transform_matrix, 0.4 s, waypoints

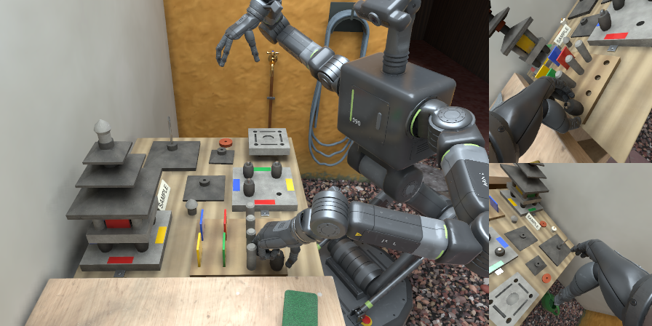R 361 -325 321, -1 0 -100, 99 -15 -1, 96, tips 15 -12 123, 21 106 124, 4 106 125, -13 107 122, -28 104 102. L 530 217 40, 0 0 -100, -56 83 0, 44, tips 15 -17 124, 23 -76 126, 6 -76 125, -10 -40 66, -21 -39 60. Base. Camera 857 695 700, -37 -74 -56, -89 45 0
right matrix: 0.154 0.988 -0.007 0.361 0.988 -0.154 0.003 -0.325 0.002 -0.008 -1.000 0.321; gripper: 0.096; thumb: 0.015 -0.012 0.123; index: 0.021 0.106 0.124; middle: 0.004 0.106 0.125; ring: -0.013 0.107 0.122; little: -0.028 0.104 0.102
left matrix: -0.829 -0.559 0.001 0.530 -0.559 0.829 -0.004 0.217 0.001 -0.004 -1.000 0.040; gripper: 0.044; thumb: 0.015 -0.017 0.124; index: 0.023 -0.076 0.126; middle: 0.006 -0.076 0.125; ring: -0.010 -0.040 0.066; little: -0.021 -0.039 0.060
base: 0.000 0.000 0.000

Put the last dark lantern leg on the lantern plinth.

left matrix: -0.829 -0.559 0.001 0.530 -0.559 0.829 -0.004 0.216 0.001 -0.004 -1.000 0.039; gripper: 0.033; thumb: 0.015 -0.023 0.124; index: 0.023 -0.069 0.126; middle: 0.006 -0.070 0.126; ring: -0.010 -0.041 0.066; little: -0.021 -0.039 0.059
